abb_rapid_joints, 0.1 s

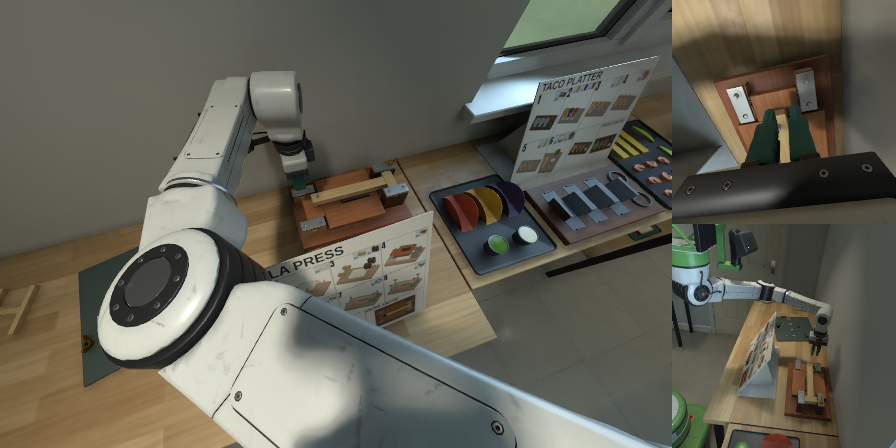R joints -56 75 91 70 -77 -84 76, 871 162 157, 0 0 -100, 100 -2 0, 16. Torso joints 579. Base. Head -17 63. Camera 503 177 619, 43 -13 -89, -29 -96 0
MoveAbsJ [-55.7,75.4,91.3,70.2,-76.5,-84.0,75.8], vmax, fine, tool0;
g_MoveTo 16.1;
Set_torso [578.6];
Set_base [0.0,0.0,0.0];
Set_head [-17.2,63.0];

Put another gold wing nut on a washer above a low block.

Set_base [6.1,53.2,0.0];
Set_head [-17.1,63.0];
